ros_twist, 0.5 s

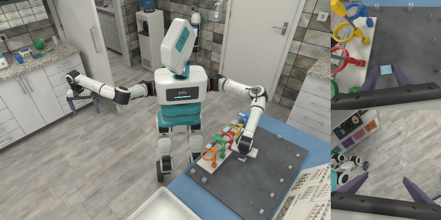R 171 -604 234, 0 0 -100, 0 -100 0, 128. L 464 317 28, -34 25 -91, 59 81 0, 51. Base. Camera 1226 -157 1079, -77 3 -64, 8 100 -5

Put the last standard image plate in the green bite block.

right_twist: {linear: {x: 0.000, y: 0.000, z: 0.000}, angular: {x: 0.00, y: 0.00, z: 0.00}}
right_gripper: {position: 0.128}
left_twist: {linear: {x: 0.000, y: 0.000, z: 0.026}, angular: {x: 0.00, y: 0.00, z: 0.00}}
left_gripper: {position: 0.030}
cmd_vel: {linear: {x: 0.000, y: 0.000}, angular: {z: 0.000}}
